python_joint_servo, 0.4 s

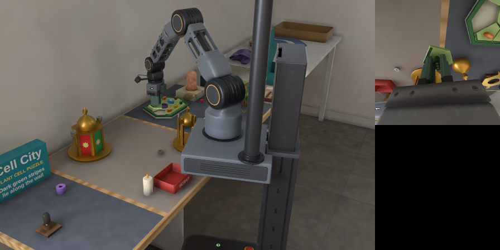R joints 41 41 98 1 41 -36, 420 -316 934, 0 1 -100, -10 -99 -1, 15. Torso joints 577. Base. Camera -102 1370 1693, 19 -87 -45, -98 -22 0
arm.servo_j([0.723, 0.717, 1.713, 0.010, 0.717, -0.627])
arm.gripper.move(0.015)
torso.move(0.577)
base.move(0.000, 0.000, 0.000)

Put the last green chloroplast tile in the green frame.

arm.servo_j([0.849, 1.048, 1.198, -0.002, 0.892, -0.736])
arm.gripper.move(0.000)
